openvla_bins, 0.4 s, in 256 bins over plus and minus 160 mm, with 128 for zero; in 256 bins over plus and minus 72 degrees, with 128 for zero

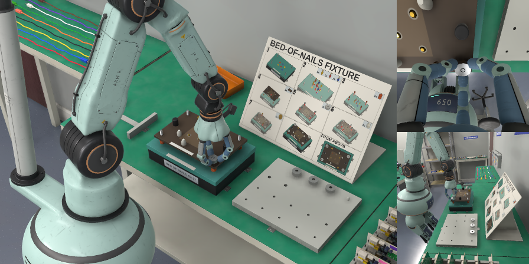R 42 71 1745, 5 77 64, 33 59 -74, 21, tips 0 -18 145, 16 8 146, -16 10 146. Base. Camera 2081, -5 -77 -64

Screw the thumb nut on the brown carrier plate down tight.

128 128 128 133 198 186 11 128 128 128 128 128 128 128 128 128 128 128 128
